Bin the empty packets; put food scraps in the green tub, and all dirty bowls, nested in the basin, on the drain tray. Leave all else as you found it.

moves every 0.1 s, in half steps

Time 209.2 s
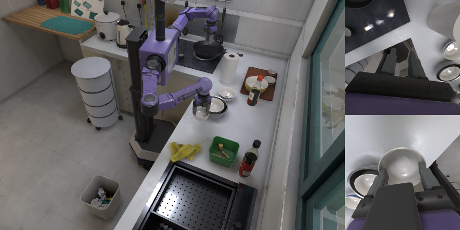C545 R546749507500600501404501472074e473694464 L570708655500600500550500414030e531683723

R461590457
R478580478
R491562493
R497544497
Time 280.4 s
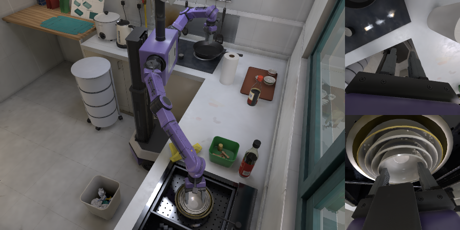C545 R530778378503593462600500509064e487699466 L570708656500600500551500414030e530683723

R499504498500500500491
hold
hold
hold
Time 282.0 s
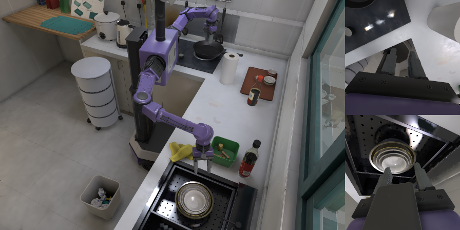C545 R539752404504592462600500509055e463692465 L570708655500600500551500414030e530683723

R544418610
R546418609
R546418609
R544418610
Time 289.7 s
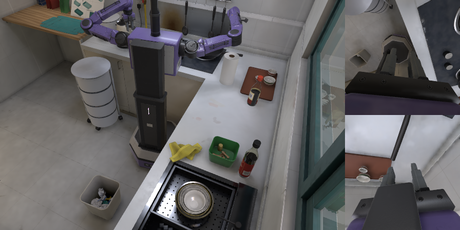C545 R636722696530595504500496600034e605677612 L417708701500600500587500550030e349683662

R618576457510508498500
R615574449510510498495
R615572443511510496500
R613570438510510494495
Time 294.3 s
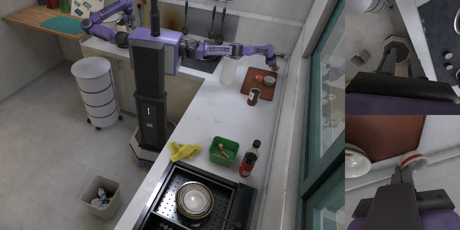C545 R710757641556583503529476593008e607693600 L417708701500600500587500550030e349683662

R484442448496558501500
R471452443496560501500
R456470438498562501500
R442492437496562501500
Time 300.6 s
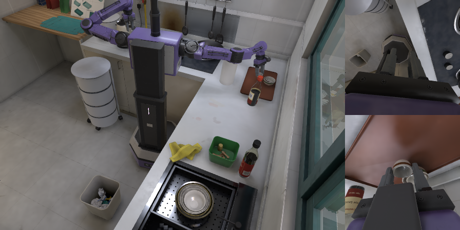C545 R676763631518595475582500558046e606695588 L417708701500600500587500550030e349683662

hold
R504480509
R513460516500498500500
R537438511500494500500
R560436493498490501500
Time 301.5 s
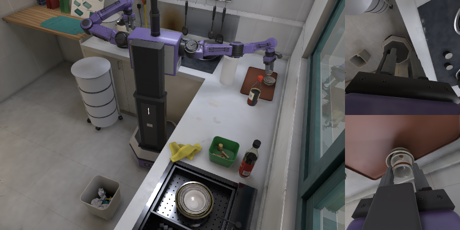C545 R691753626520595477574500567046e607690598 L417708701500600500587500550030e349683662

R522516468
hold
R501500497
hold
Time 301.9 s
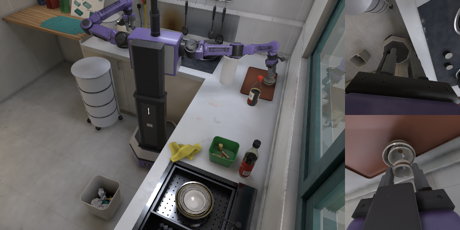C545 R695756620522595479570499571046e607691598 L417708701500600500587500550030e349683662

hold
R500516500
R500528500
R500536500
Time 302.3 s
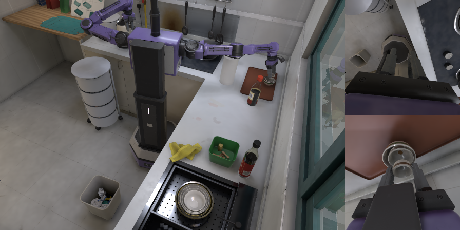C545 R695758620522595479571500571046e607691599 L417708701500600500587500550030e349683662

R500532500
R500528500
R498524501
R498516501
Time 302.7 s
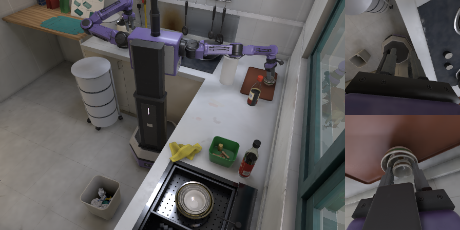C545 R695763620522595478571500571046e607693601 L417708701500600500587500550030e349683662

R500506500500500500510
R499502498500500500509
hold
hold
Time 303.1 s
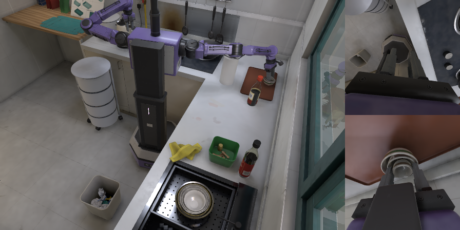C545 R695764620522595479571499571046e607693601 L417708701500600500587500550030e349683662

hold
hold
hold
hold
R497480503
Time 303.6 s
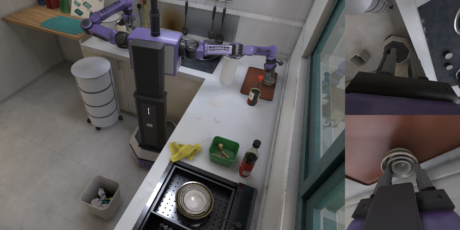C545 R695764620522595479571499571055e607693601 L417708701500600500587500550030e349683662

R492460507500498500526
R489452511500490500500
R487462510500480500518
R490482506498474501500
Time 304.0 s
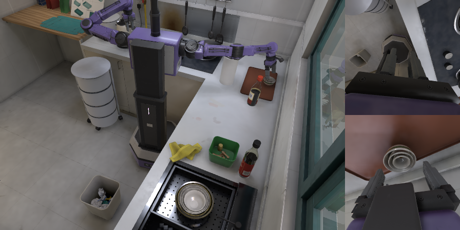C545 R693758622523595479568499573093e607692594 L417708701500600500587500550030e349683662

R493498503498474501500
R498504501500484500500
hold
R500500500500498500500
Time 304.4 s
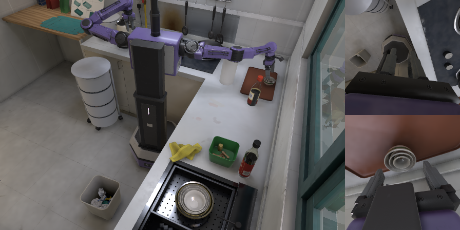C545 R692757622525595483557500582094e606694590 L417708701500600500587500550030e349683662

hold
hold
R502518495
R504534490
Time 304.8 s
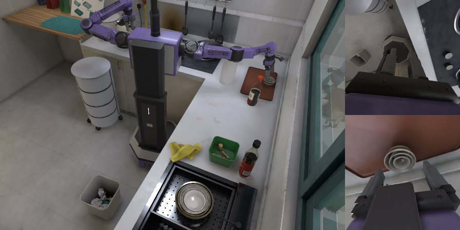C545 R692758622526595482557500582094e606694590 L417708701500600500587500550030e349683662

R506544487
R507540491
R506534493
R507526495
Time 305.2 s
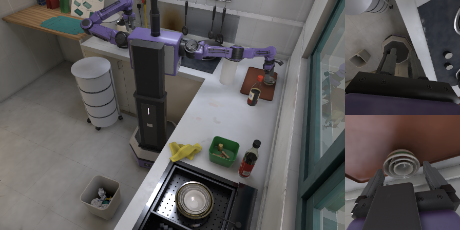C545 R693766620525595482557500582094e607693593 L417708701500600500587500550030e349683662

R504516499
hold
hold
hold
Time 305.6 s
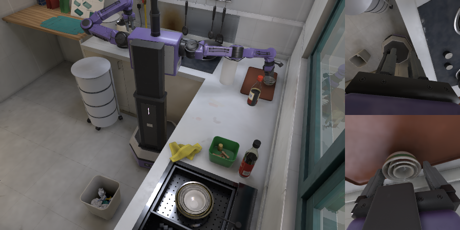C545 R694768620525595482557500582094e607693595 L417708701500600500587500550030e349683662

R499500498500500500460
R500500500500500500460
R500500500500500500460
R500500500500500500490
R500490500500500500490
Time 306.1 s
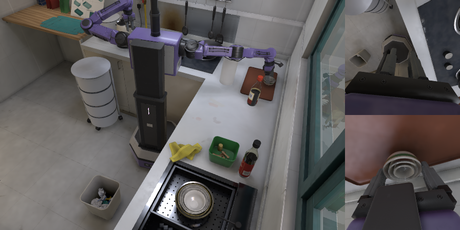C545 R694768620525595482557500582086e607693595 L417708701500600500587500550030e349683662

R500476500500500500490
R500462500
R499456498
R498462501
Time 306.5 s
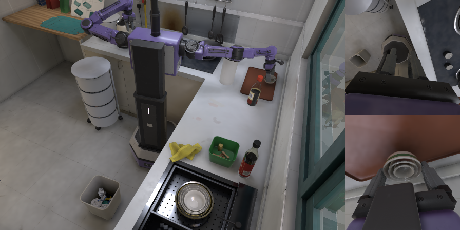C545 R694762620525595482557500582086e607693592 L417708701500600500587500550030e349683662

R500478500
R500492500
hold
hold
hold
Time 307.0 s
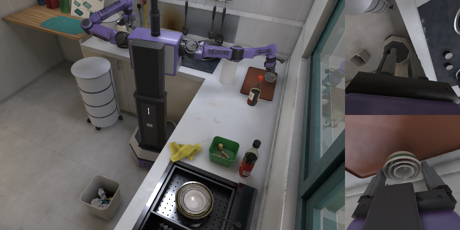C545 R694760620525595482557500582086e606693591 L417708701500600500587500550030e349683662

R481488512500490500500
R460476525500478500500
R433460542500464500500
R417448551500454500500
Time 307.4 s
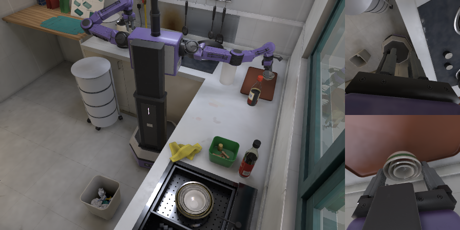C545 R688756624527595485547500588086e605699583 L417708701500600500587500550030e349683662

R406440557500448500500
R403438558500446500500
R399440560500446500500
R399440560500446500500
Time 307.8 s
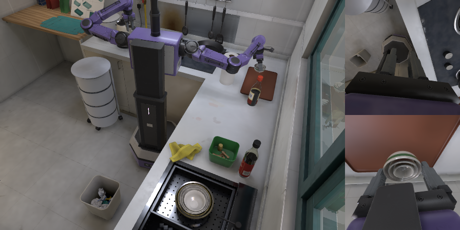C545 R671745634531595496515500599086e600705573 L417708701500600500587500550030e349683662

R399442560499446503500
R398442562499444503500
R396442563499444503500
R396442563501444502500
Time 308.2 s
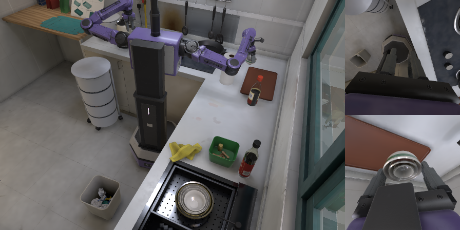C545 R652735646531595506480500598086e599706570 L417708701500600500587500550030e349683662

R395442561499444503500
R395442561498444501500
R395442561498444501500
R396442563501444502500
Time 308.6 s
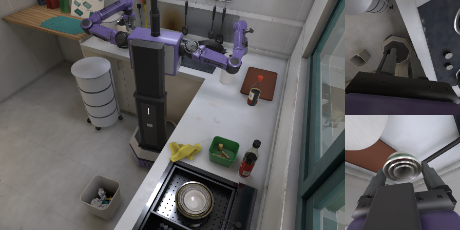C545 R636725655528595515452501588086e600703572 L417708701500600500587500550030e349683662

R396442563501444502500
R395442561501444502500
R395442559498444501500
R393442560498444501500
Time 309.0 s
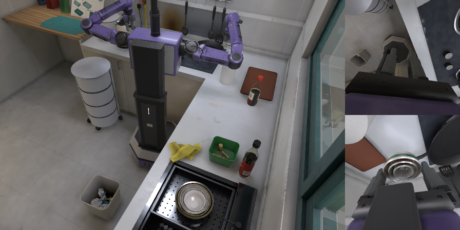C545 R615713668520595524422500562086e603698579 L417708701500600500587500550030e349683662

R393442560499444503500
R393442560501444502500
R395442559501444502500
R398444556501446502500
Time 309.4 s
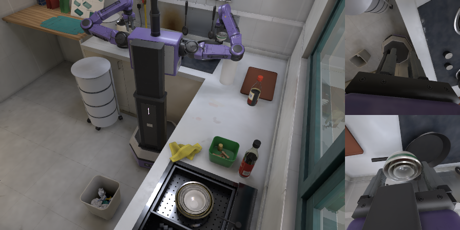C545 R598704677512595529407501536086e606688589 L417708701500600500587500550030e349683662

R413452548501456502500
R434464535501466502500
R463480519500480500500
hold
